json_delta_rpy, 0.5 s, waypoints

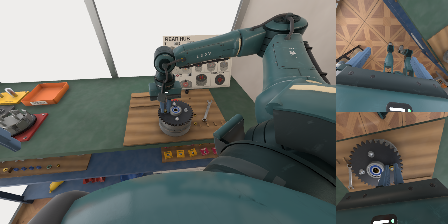R 386 -265 114, 0 0 -100, 49 87 0, 12. L 377 177 261, 0 0 -100, 0 -100 0, 110. Base. Head -38 47. Camera 92 -49 485, 54 -42 -73, -61 -79 0

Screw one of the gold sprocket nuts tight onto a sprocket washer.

{"right": {"rotation": {"roll": 0.0, "pitch": 0.0, "yaw": -60.6}, "grip": 0.00}, "left": {"position": {"x": 0.1, "y": -0.1, "z": 0.4}}, "base": {"forward": -0.2, "left": 0.0, "turn_left": 0.0}, "head": {"pan": 0.2, "tilt": 0.0}}
